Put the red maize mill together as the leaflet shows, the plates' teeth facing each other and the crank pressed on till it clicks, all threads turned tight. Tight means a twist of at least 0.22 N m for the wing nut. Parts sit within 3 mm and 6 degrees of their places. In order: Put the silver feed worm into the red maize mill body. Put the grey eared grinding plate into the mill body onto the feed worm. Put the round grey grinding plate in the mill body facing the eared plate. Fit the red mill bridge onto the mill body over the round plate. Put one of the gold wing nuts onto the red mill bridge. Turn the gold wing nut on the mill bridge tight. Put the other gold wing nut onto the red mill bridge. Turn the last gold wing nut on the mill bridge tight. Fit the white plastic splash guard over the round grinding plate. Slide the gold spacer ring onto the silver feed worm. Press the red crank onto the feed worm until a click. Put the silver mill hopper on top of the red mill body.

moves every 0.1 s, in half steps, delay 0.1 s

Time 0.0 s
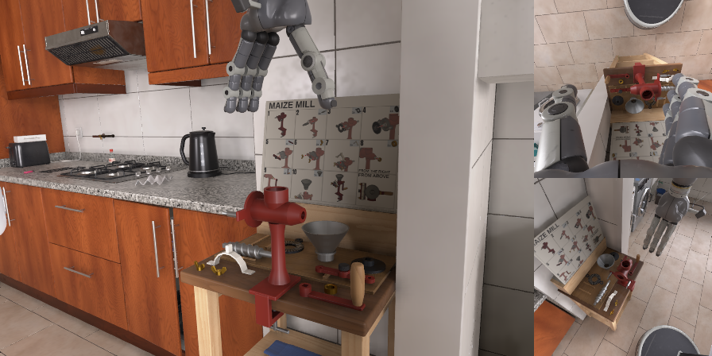C510 R505495408500600500424500565152t500408676i530590678m500590678r470590678e416403372

hold
B498500495
B492500483
B485500467
R500498494 B479501452
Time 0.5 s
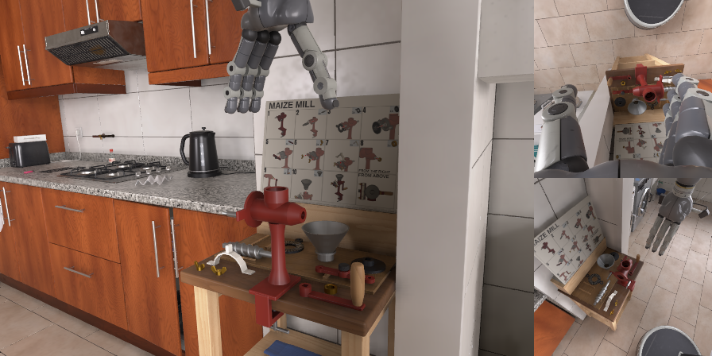C510 R505496403500600500426500567152t500408676i530590678m500590678r470590678e415403370

R500498494 B475501441
B472502436
R498500499 B470502433
B471502436
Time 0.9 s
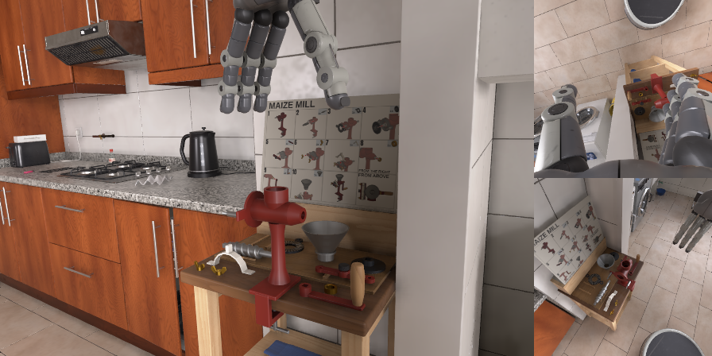C510 R505495373500600500438500578152t500408676i530590678m500590678r470590678e410403354

B474501443
B479501454
B485501466
R501500502 B492500482
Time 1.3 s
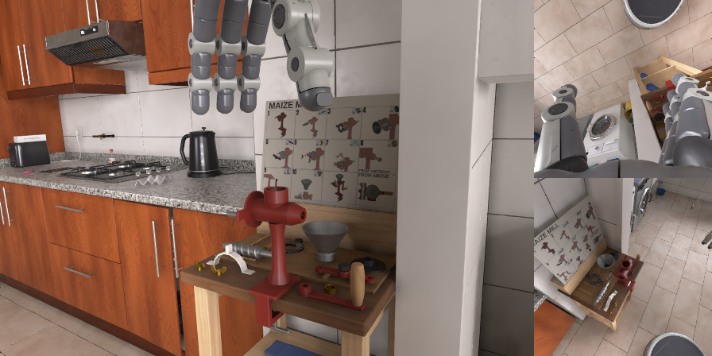C510 R497495338500600500453500589152t500408676i530590678m500590678r470590678e402403339

R501500504 B502500494
R502500507 B516500495
B531500490
B544500485
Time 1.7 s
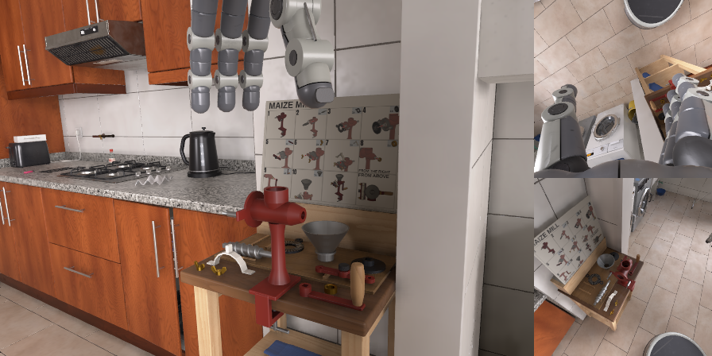C510 R498495335501600500456500590152t500408676i530590678m500590678r470590678e402403338

B552499482
B556499480
B555499482
B549499484
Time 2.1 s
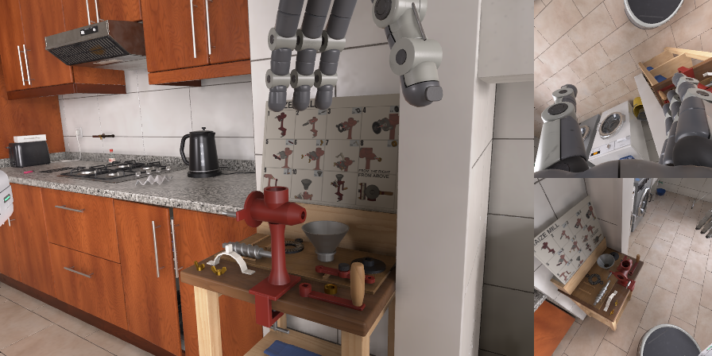C510 R518495337500600500460500592152t500408676i530590678m500590678r470590678e422403344

B539500487
B526500492
hold
B501500506
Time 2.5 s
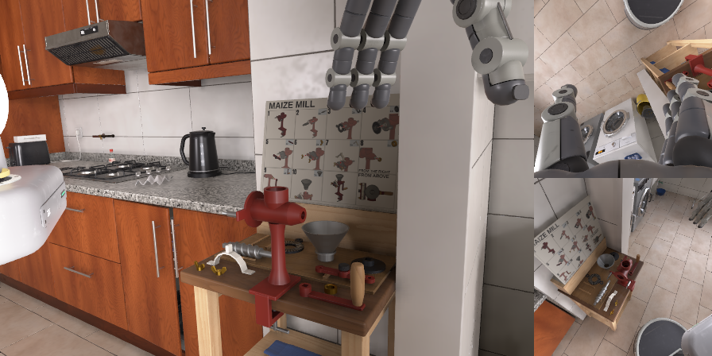C510 R535496338500600500464500593152t500408676i530590678m500590678r470590678e438403349

B497500522
B495500538
R502502507 B493500551
B492500560
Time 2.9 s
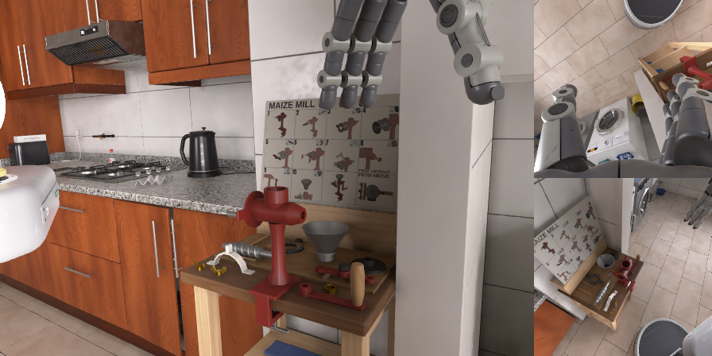C510 R534495349500600500457500590152t500408676i530590678m500590678r470590678e438403351

B491500567
B491499571
R499500502 B491499571
B491500566
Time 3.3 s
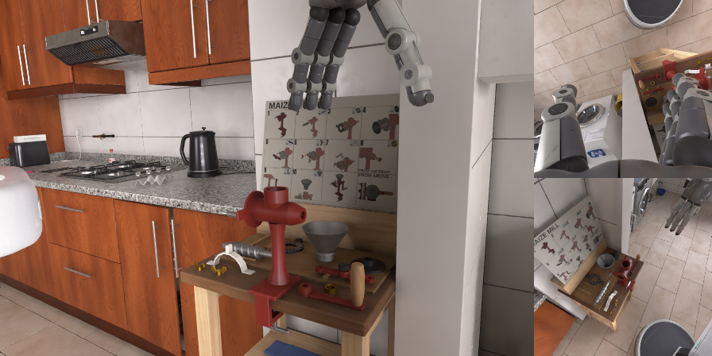C510 R528495378500600500439500579152t500408676i530590678m500590678r470590678e434403360

B492500559
B493500550
R502500499 B495500538
B497500524
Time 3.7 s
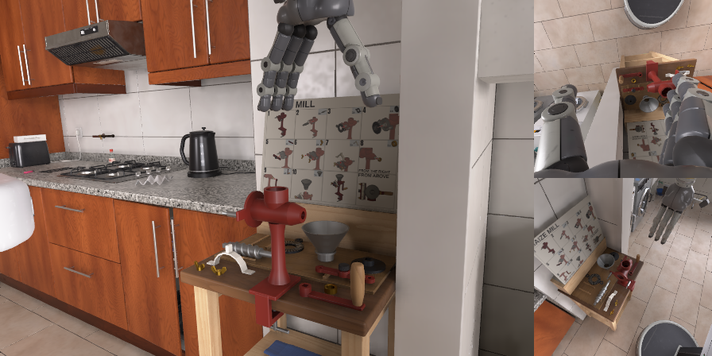C510 R520495398500600500428500569152t500408676i530590678m500590678r470590678e429403367

hold
R501500496
R501500496
hold
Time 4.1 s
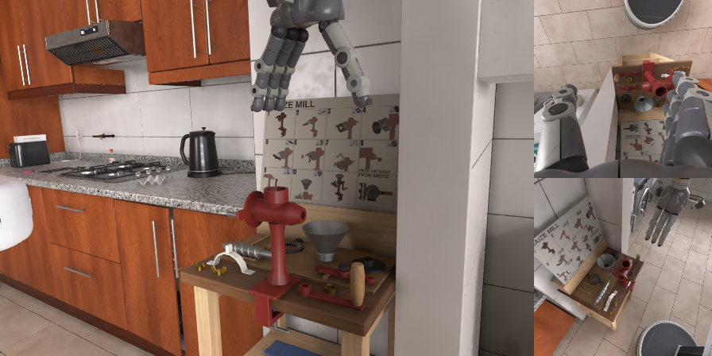C510 R517495403500600500425500566152t500408676i530590678m500590678r470590678e427403368

hold
hold
R500504500
R500516500e500516500
R500532500e500534500
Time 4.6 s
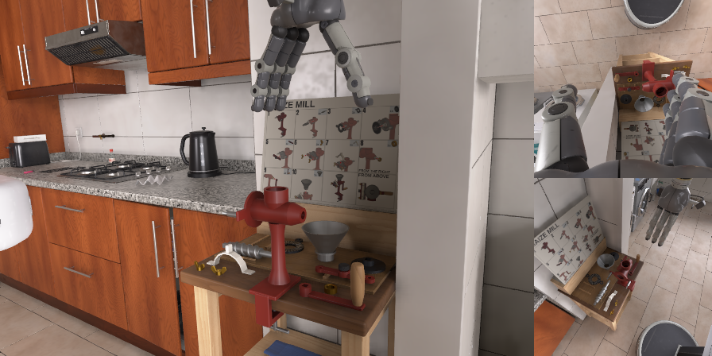C510 R517496403500600500425500566152t500408676i530590678m500590678r470590678e428403368

R500544500e500542500
R500550500e502542501
R500548500e502542501
R500542500e500542500
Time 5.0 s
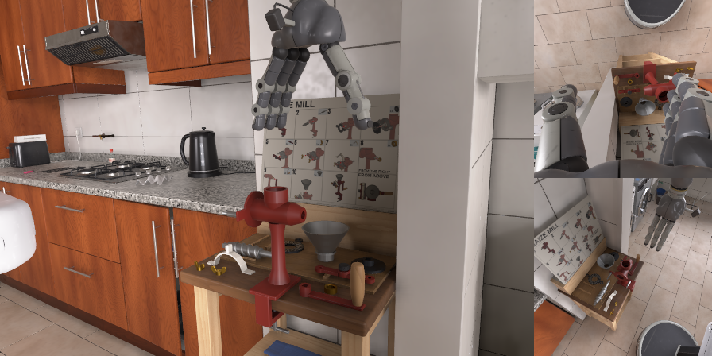C510 R517505403500600500425500566152t500408676i530590678m500590678r470590678e428411368

R499538502e498540499
R499538502e498540499
R500540500e500540500
R500536500e498540499
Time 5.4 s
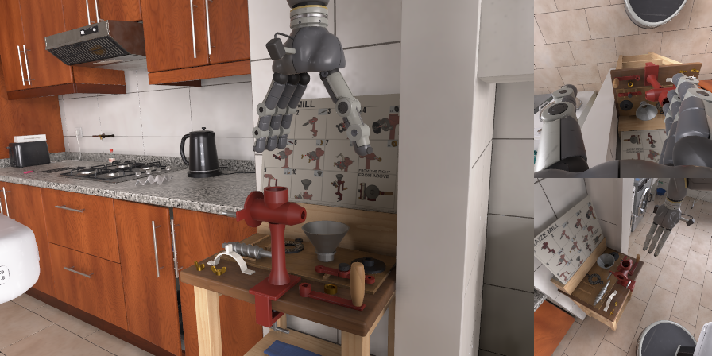C510 R517514403500600500425500566152t500408676i530590678m500590678r470590678e428421368

R500526500e496538499
hold
hold
hold
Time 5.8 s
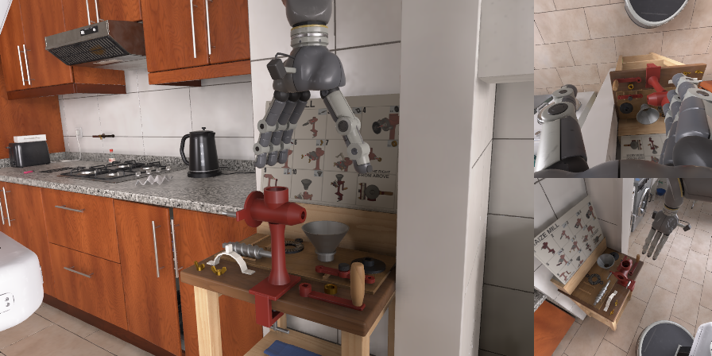C510 R517520403500600500425500566152t500408676i530590678m500590678r470590678e427428368

hold
R501502498
R498502501500502500500t500505500i500495500m500495500r500495500
R488504513500506500500t500512500i500488500m500488500r500488500
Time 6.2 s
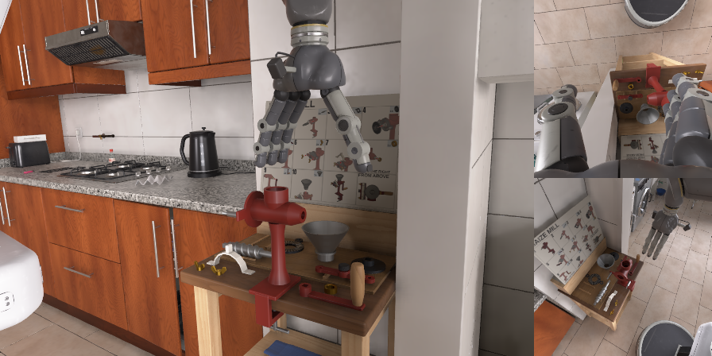C510 R517520403500600500425500566152t500408676i530590678m500590678r470590678e428428368

R480506526500512500500
R473508536500516500500t500510499i500490499m500490499r500490499
R470510540500518500500t500508499i500490499m500490499r500490499
R470512541500518500500t500507500i500489500m500489500r500489500
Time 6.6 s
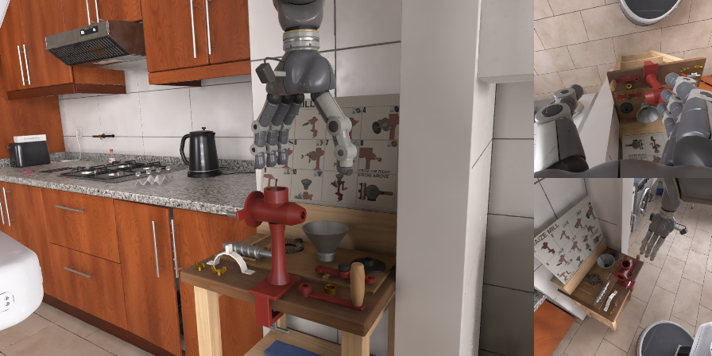C510 R513521408500600500431500572135t500419676i530578678m500578678r470578678e426427369

R470512541500518500500t500506500i500488500m500488500r500488500
R467512543500518500500t500507500i500487500m500487500r500487500
R468512541500518500500t500507500i500488500m500488500r500488500
R470510541500518500500t500508499i500488500m500488500r500488500
